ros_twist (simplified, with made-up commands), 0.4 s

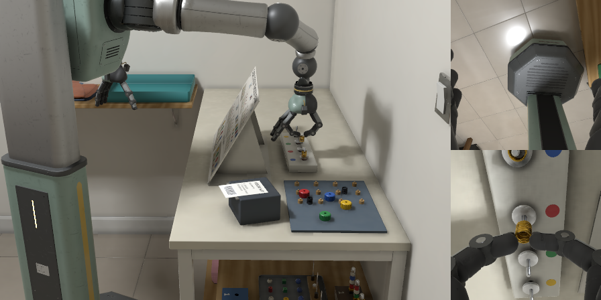R 479 -540 81, 0 0 -100, -43 90 0, 9, tips 0 -16 129, 23 92 138, 0 11 130, -23 91 137. L 454 171 112, 0 0 -100, 0 -100 0, 126, tips 0 76 145, 23 -74 147, 0 -74 147, -23 -74 147. Base. Camera -1171 -1075 721, 83 41 -37, 44 -90 -1

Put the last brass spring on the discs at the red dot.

right_twist: {linear: {x: -0.001, y: 0.001, z: -0.040}, angular: {x: 0.00, y: 0.00, z: 0.00}}
right_gripper: {position: 0.000}
right_thumb: {thumb_x: 0.000, thumb_y: 0.000, thumb_z: 0.000}
right_index: {index_x: 0.000, index_y: 0.000, index_z: 0.000}
right_middle: {middle_x: 0.000, middle_y: 0.000, middle_z: 0.000}
right_ring: {ring_x: 0.000, ring_y: 0.000, ring_z: 0.000}
left_twist: {linear: {x: 0.000, y: 0.000, z: 0.000}, angular: {x: 0.00, y: 0.00, z: 0.00}}
left_gripper: {position: 0.126}
left_thumb: {thumb_x: 0.000, thumb_y: 0.000, thumb_z: 0.000}
left_index: {index_x: 0.000, index_y: 0.000, index_z: 0.000}
left_middle: {middle_x: 0.000, middle_y: 0.000, middle_z: 0.000}
left_ring: {ring_x: 0.000, ring_y: 0.000, ring_z: 0.000}
cmd_vel: {linear: {x: 0.000, y: 0.000}, angular: {z: 0.000}}
